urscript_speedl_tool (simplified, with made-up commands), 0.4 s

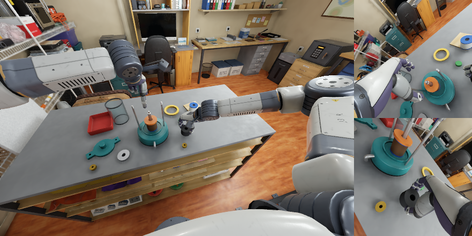R 51 512 422, 0 100 -1, -68 1 73, 48, tips 15 14 124, 24 78 125, 6 77 125, -10 43 55, -22 42 51. L -145 310 430, 0 100 0, 23 0 -97, 79, tips 14 0 125, 24 -94 126, 6 -94 125, -10 -40 66, -21 -39 59. Base. Camera 568, 0 71 70, 100 0 0

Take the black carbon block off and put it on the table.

right: speedl(in_tool([0.000, 0.000, 0.000, 0.00, 0.00, 0.00]), a=5)
right: rq_move(166)
right: set_thumb([0.000, 0.000, 0.000])
right: set_index([0.000, 0.000, 0.000])
right: set_middle([0.000, 0.000, 0.000])
right: set_ring([0.000, 0.000, 0.000])
right: set_little([0.000, 0.000, 0.000])
left: speedl(in_tool([0.011, -0.007, 0.000, 0.00, 0.00, 0.00]), a=5)
left: rq_move(46)
left: set_thumb([0.000, 0.000, 0.000])
left: set_index([0.000, 0.000, 0.000])
left: set_middle([0.000, 0.000, 0.000])
left: set_ring([0.000, 0.000, 0.000])
left: set_little([0.000, 0.000, 0.000])
set_base([0.000, 0.000, 0.000])
